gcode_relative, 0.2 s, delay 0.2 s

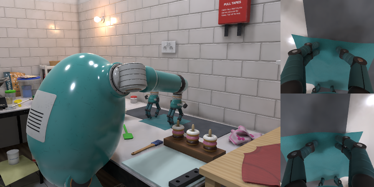R 609 -33 784, -8 2 -100, -99 7 9, 44, tips 0 -33 146, 12 28 147, -12 28 147. L 623 169 784, -9 2 -100, 99 -7 -9, 42, tips 0 31 146, 12 -28 147, -12 -28 147. Base. Camera -565 -922 1246, 69 70 -19, 71 -70 -2

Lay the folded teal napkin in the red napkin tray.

T1 G91 G1 X-2.7 Y0.6 Z-0.2 A0.0 B0.0 C0.0 S37.1
T1 M100 (thumb) 0.0 1.2 -0.4
T2 G91 G1 X-3.2 Y0.6 Z0.0 A0.0 B0.0 C0.0 S37.4
T2 M100 (thumb) 0.0 -1.1 -0.9
